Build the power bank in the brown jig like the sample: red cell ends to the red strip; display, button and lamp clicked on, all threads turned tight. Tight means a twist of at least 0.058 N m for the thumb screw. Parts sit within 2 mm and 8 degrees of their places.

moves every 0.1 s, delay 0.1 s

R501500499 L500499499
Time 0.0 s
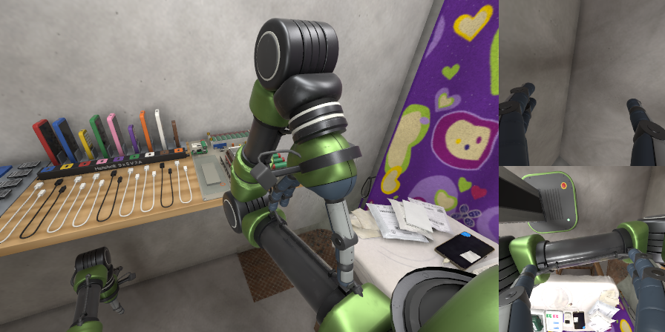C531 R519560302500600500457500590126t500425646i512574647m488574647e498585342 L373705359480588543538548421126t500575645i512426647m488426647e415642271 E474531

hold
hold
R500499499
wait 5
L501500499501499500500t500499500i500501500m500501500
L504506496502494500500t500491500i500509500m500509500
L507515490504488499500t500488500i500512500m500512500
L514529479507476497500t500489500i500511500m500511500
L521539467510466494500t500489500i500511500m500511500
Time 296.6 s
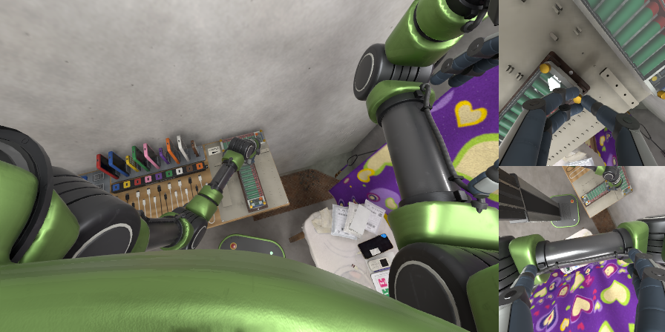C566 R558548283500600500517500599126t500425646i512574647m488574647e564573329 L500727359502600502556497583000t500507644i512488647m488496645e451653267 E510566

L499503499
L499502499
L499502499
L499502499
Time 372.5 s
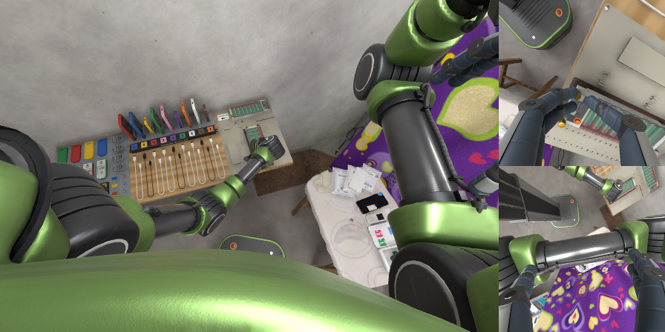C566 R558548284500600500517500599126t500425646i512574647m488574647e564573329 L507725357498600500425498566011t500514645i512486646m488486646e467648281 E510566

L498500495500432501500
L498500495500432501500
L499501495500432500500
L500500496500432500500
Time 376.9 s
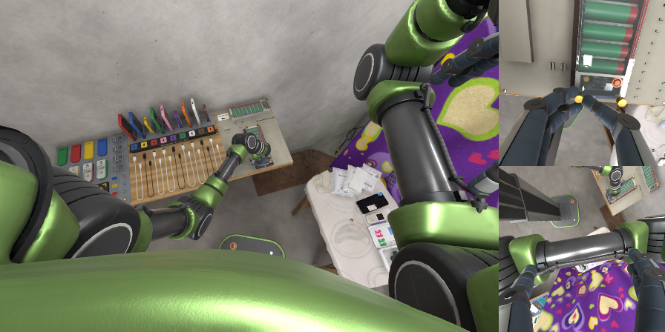C566 R558548284500600500517500599126t500425646i512574647m488574647e564573329 L510728355501600500600499501002t500509645i512484649m488495645e456651278 E510566

L500499497500564499500t500491496m500503499
L499499498500564499500
L500499500500562499500
L502499502500551499500
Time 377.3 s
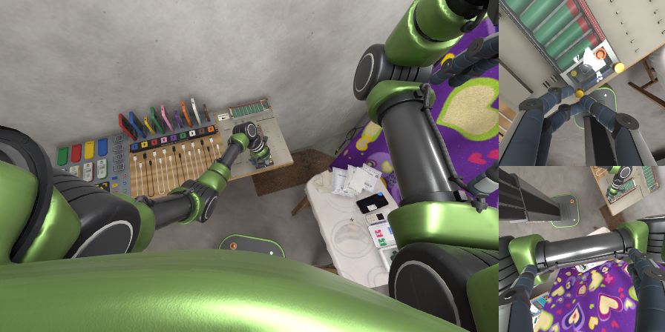C566 R558548284500600500517500599126t500425646i512574647m488574647e565573329 L509728354500600499581499441000t500504643i512479650m488496645e461646290 E510566

L503500501500486500500
Lm500502499
hold
hold
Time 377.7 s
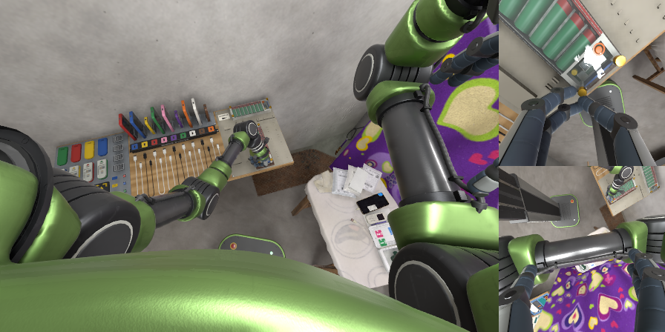C566 R558548284500600500517500599126t500425646i512574647m488574647e565573329 L508728353500600498587499451000t500503643i512483649m488495645e460647287 E510566

hold
L500499499500500500500
hold
hold
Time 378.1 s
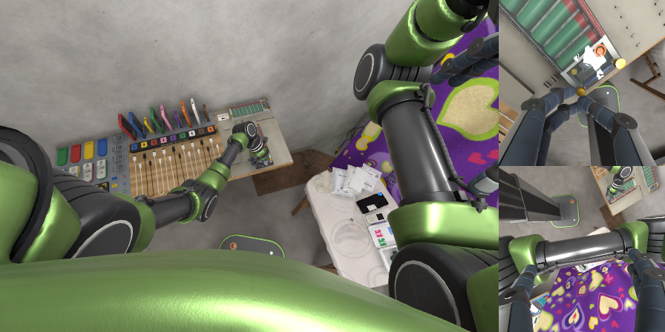C566 R558548284500600500517500599126t500425646i512574647m488574647e565573329 L508728353500600498588499452000t500503643i512485649m488495645e459647287 E510566

hold
hold
L500499499500500500500
hold
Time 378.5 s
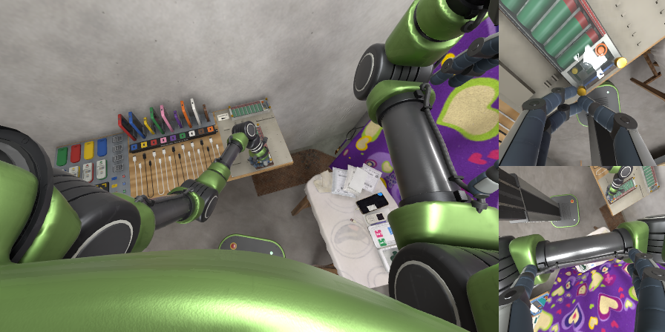C566 R558548283500600500517500599126t500425646i512574647m488574647e564573328 L507728353500600498587499451000t500503643i512485649m488495645e459647286 E510566

hold
L501499499
hold
Lt500499499i500510496m500501499
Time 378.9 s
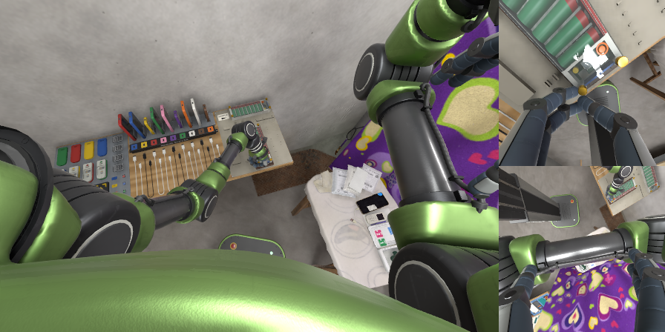C566 R558548283500600500517500599126t500425646i512574647m488574647e564573328 L507728352500600497587499451000t500503643i512487648m488495645e459647286 E510566

Lt500506501i500504497m500496500
Lt500513502i500498498m500490501
Lt500515503i500495499m500488502
Li500496499
